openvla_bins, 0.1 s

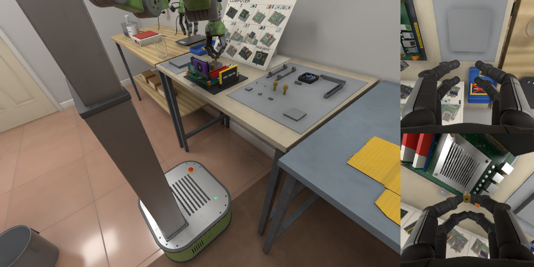R 83 -400 912, 12 74 66, -92 -17 36, 10, tips 18 -13 146, 18 13 146, -18 6 143, -18 -6 143. L -59 -560 995, 13 74 67, -56 -50 66, 28, tips 18 22 146, 18 -22 147, -18 -23 147, -18 22 146. Base. Camera 1193, -13 -74 -66

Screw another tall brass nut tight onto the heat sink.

131 129 127 134 162 158 0 128 128 128 128 128 128 128 128 128 128 128 128 128 128 128 128 128 128 56 128 128 128 128 128 128 128 128 128 128 128 128 128 128 128
